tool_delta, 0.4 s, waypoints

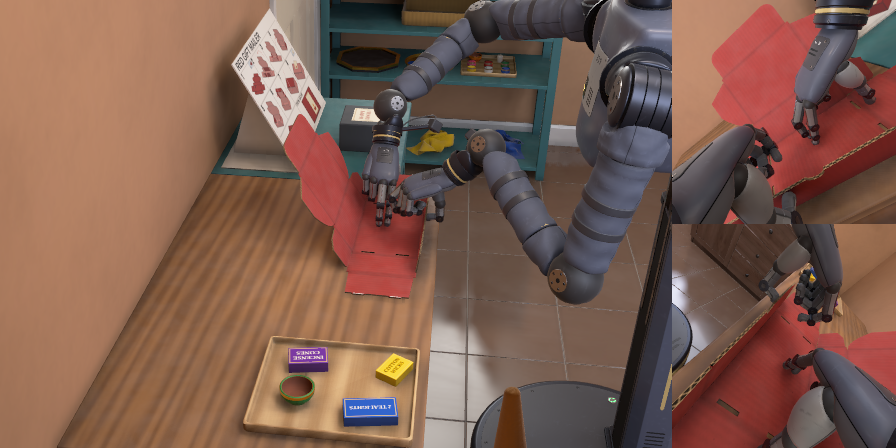R 110 948 1663, -6 100 -1, -12 -2 -99, 96, tips 16 -10 123, 24 104 125, 5 106 125, -10 40 66, -22 39 60. L 161 910 1547, -14 99 3, 98 14 -11, 25, tips 16 -17 106, 17 -72 108, 6 -44 75, -10 -40 66, -22 -39 60. Base. Camera 1763, 0 51 86, 100 0 0

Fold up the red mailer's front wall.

R502498509501501499489t497504501i500500500m503499500r500500500l500500501 L501480510493500500475t503473491i504519490m500500496r500500496l502500496 B500500500
